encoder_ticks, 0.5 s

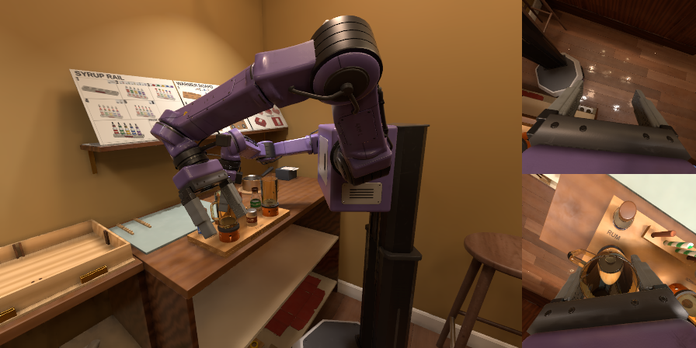R joints 81 3 105 89 -67 -126 -64, 467 94 153, 20 3 -98, 17 -99 0, 76. L joints 160 47 14 104 -5 -132 46, 372 403 235, -51 22 -83, 40 92 0, 88. Torso joints 753. Base. Camera 241 820 428, 13 -96 -23, -99 -12 -4
2968,2080,3246,3058,1287,613,1317,76,3866,2580,2209,3235,1992,543,2571,88,753,0,0,2048

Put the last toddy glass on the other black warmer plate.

2960,2078,3237,3054,1274,621,1312,63,3867,2580,2209,3235,1991,543,2571,88,753,0,0,2048
